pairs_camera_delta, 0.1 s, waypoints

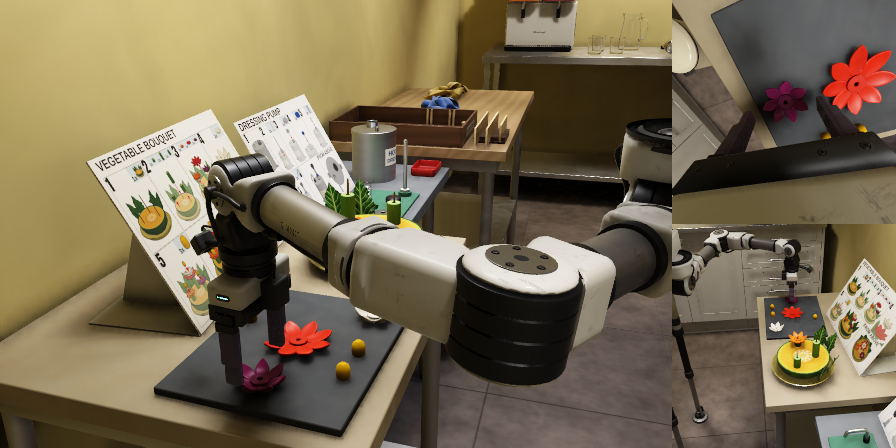R -100 164 826, 3 93 36, 45 -33 83, 86. Base. Camera 494, -2 -94 -34

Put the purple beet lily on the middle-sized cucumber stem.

position x=+1 y=+21 z=+8 | base forward=+0 left=+0 turn_left=+0.0
